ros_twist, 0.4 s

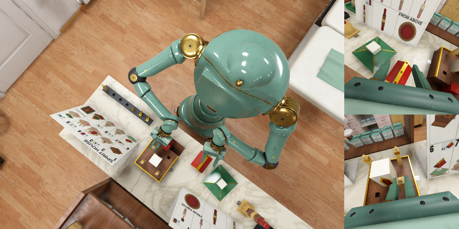R 514 -126 976, 78 0 -62, 0 -100 0, 15. L 394 165 1003, 70 25 -67, 34 -94 0, 58. Base. Camera 449 -44 2166, -12 -10 -99, -61 79 0

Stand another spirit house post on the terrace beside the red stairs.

right_twist: {linear: {x: 0.000, y: 0.000, z: 0.000}, angular: {x: 0.00, y: 0.00, z: 0.00}}
right_gripper: {position: 0.030}
left_twist: {linear: {x: 0.000, y: 0.000, z: 0.000}, angular: {x: 0.00, y: 0.00, z: 0.00}}
left_gripper: {position: 0.058}
cmd_vel: {linear: {x: 0.000, y: 0.000}, angular: {z: 0.000}}
